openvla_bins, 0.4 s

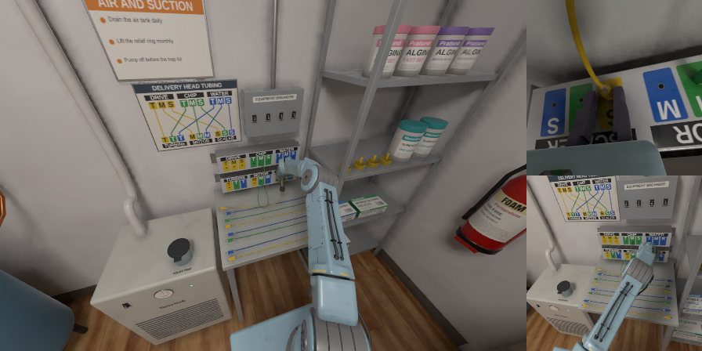R 90 23 1083, -16 38 91, -96 16 -23, 22. Camera 736, 0 -80 -59

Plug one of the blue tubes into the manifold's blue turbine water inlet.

123 137 64 113 111 109 80
